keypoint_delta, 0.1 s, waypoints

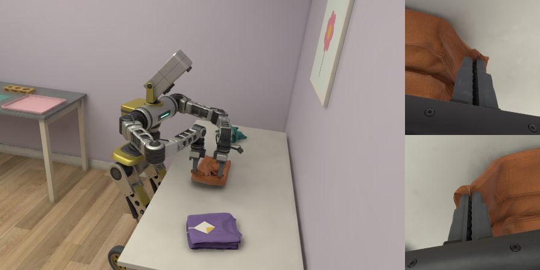R 32 847 1434, -1 100 -4, 19 4 98, 2. L 162 847 1412, -1 100 -9, -19 -9 -98, 3. Base. Camera 1735, 3 41 91, 100 -8 0

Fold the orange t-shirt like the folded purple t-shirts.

R502492506500500504503498513 L503491511497500495499501504 B500500500
